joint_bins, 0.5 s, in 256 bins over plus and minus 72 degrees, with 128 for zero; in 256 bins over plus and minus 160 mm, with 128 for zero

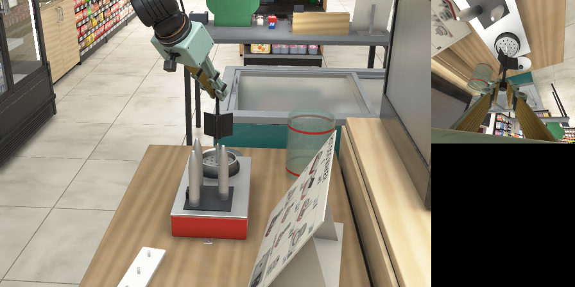R joints 58 28 121 -68 -15 49, 536 -655 308, 51 -37 -78, 58 81 0, 20. Torso joints 151. Camera -834 -767 774, 91 8 -41, 8 -100 -1

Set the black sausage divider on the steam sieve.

128 128 128 125 128 131 0 128
